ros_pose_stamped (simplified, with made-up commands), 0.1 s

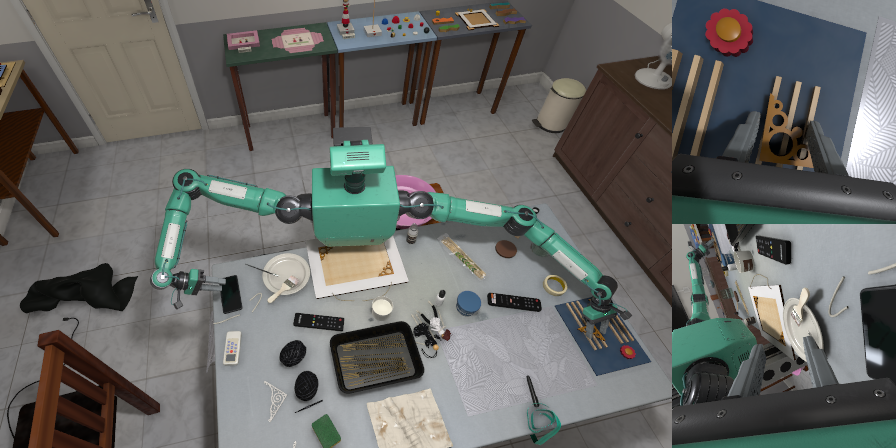R 319 -518 181, -11 88 -47, 5 -47 -88, 42. L 501 911 30, 45 11 -88, 26 -97 1, 52. Base. Camera 1089 -95 1545, -61 1 -80, 4 100 -1
right_pose: {position: {x: 0.3195, y: -0.5180, z: 0.1808}, orientation: {x: -0.855, y: -0.052, z: 0.032, w: 0.515}}
right_gripper: {position: 0.0418}
left_pose: {position: {x: 0.5012, y: 0.9113, z: 0.0301}, orientation: {x: -0.962, y: -0.126, z: -0.239, w: 0.027}}
left_gripper: {position: 0.0518}
base: {forward: 0.0000, left: 0.0000, turn_left: 0.000}

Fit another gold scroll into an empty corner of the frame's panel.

right_pose: {position: {x: 0.3197, y: -0.5178, z: 0.1809}, orientation: {x: -0.855, y: -0.051, z: 0.033, w: 0.514}}
left_pose: {position: {x: 0.5011, y: 0.9112, z: 0.0291}, orientation: {x: -0.963, y: -0.126, z: -0.238, w: 0.027}}
left_gripper: {position: 0.0368}
base: {forward: 0.0000, left: -0.0001, turn_left: 0.000}
